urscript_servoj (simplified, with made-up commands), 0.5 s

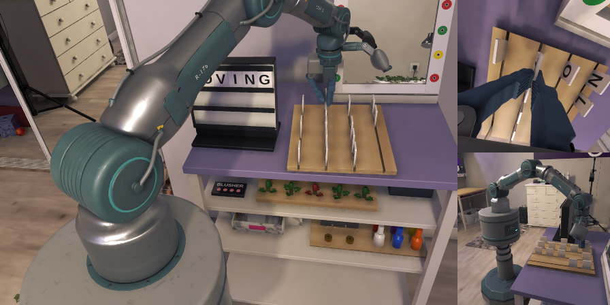R joints 1 62 57 3 57 150, 774 -5 66, 7 4 -100, 46 -89 0, 3. Torso joints 162. Camera -179 -437 638, 60 54 -58, 61 -79 -11
servoj([0.0210, 1.0789, 1.0017, 0.0487, 0.9885, 2.6196])
rq_move(247)
set_torso([0.162])

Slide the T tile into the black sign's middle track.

servoj([0.0349, 0.9836, 1.0390, 0.0653, 1.0656, 2.3041])
rq_move(255)
